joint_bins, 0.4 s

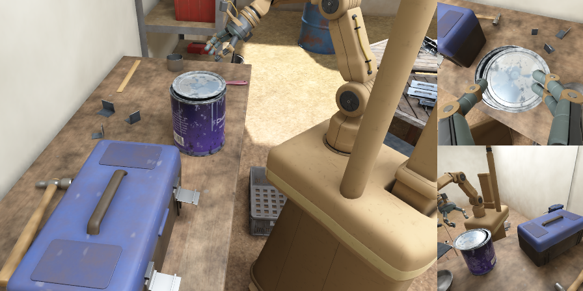R joints -1 22 84 30 81 -21, 430 176 290, 19 75 -63, 95 -31 -8, 56, tips 0 -36 122, 10 34 123, -10 34 123. Torso joints 503. Camera -313 736 690, 62 -48 -62, -61 -79 1

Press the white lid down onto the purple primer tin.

127 127 128 129 122 135 136 128 128 128 128 128 128 128 128 128 128
